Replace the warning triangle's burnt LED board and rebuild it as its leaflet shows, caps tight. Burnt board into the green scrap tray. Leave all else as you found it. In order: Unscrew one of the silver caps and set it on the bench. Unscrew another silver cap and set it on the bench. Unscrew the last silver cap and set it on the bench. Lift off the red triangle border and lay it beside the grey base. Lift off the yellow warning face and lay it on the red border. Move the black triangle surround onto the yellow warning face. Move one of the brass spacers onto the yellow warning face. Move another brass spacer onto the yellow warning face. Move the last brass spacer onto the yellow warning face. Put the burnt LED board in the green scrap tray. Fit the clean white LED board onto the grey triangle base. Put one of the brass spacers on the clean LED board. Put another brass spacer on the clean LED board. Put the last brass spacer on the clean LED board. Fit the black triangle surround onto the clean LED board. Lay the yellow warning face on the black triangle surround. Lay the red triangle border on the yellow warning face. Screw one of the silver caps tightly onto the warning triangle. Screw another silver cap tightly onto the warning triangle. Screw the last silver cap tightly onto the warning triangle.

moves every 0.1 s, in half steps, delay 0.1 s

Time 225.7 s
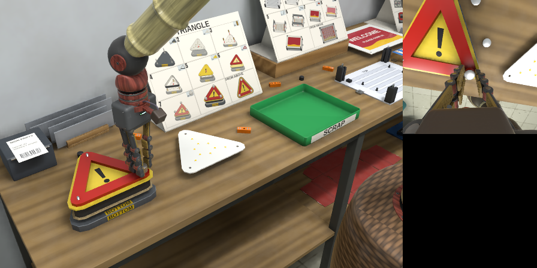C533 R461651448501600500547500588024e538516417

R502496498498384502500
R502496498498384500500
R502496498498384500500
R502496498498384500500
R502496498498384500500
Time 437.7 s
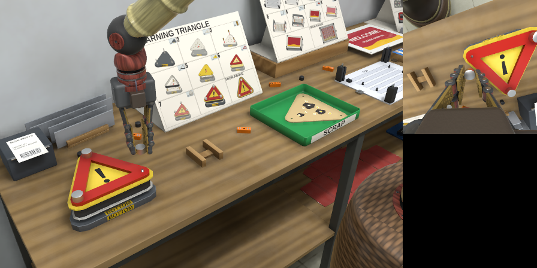C533 R461643454500600500415500448024e540513418

R508508464500434500500
R507518481500460500500
R503520491500482500500
R502514500
hold
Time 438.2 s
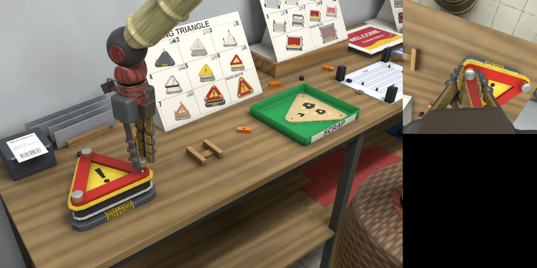C533 R461647448500600500444500417024e539514416

R504496499
hold
hold
hold
R502500500
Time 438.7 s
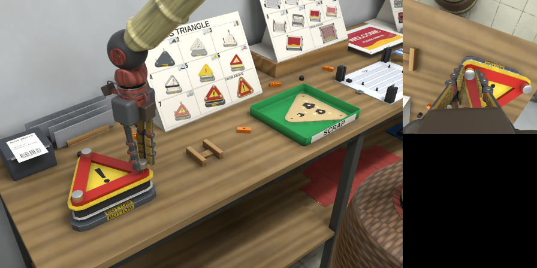C533 R461648448500600500444500417024e539514416

R502504502
R504506501
R504506499
R504506499
R502506500
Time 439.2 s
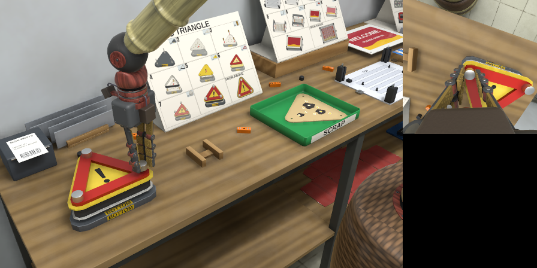C533 R461650448500600500444500417024e538516417

R502504500
hold
hold
R504496499500546500500
R504496499500594500500
